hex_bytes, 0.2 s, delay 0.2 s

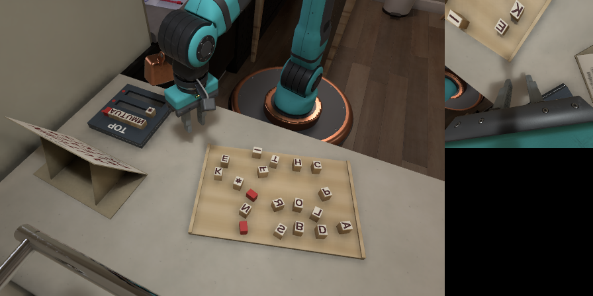R -59 508 471, -1 100 0, -77 0 -64, 30. Camera 1363, 1 79 61, 100 -2 0

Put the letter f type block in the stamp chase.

A476998047F58039F7BA7
